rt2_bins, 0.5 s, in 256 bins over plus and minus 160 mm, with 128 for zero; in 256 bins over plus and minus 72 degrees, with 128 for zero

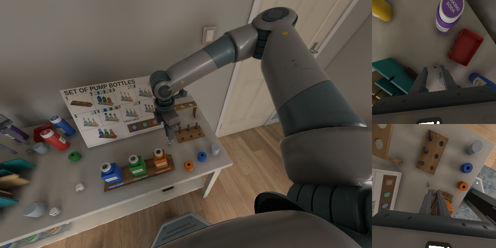R 507 -68 920, 0 0 -100, -97 -25 0, 15. L 716 630 858, -1 0 -100, 81 -59 0, 42. Base. Camera 154 -24 1382, 64 -22 -74, -32 -95 1

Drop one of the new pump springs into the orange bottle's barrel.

0 89 168 195 128 128 128 229 128 128 128 128 128 128 172 128 128 128
